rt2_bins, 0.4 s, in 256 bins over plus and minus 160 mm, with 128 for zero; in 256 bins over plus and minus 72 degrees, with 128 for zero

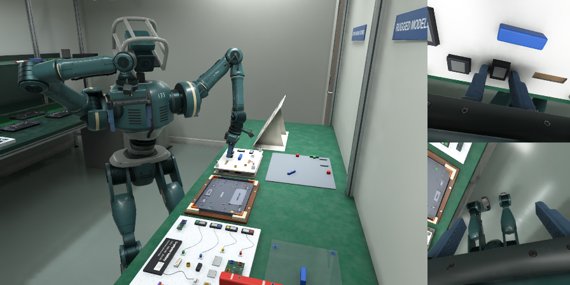R 392 -141 344, 0 0 -100, 0 -100 0, 110. L 120 419 50, -15 -15 -98, 71 -71 0, 34. Base. Camera 1384 -361 616, -83 45 -32, 47 88 0

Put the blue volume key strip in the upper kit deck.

0 128 128 128 128 128 128 0 153 145 149 130 121 121 103 128 128 128
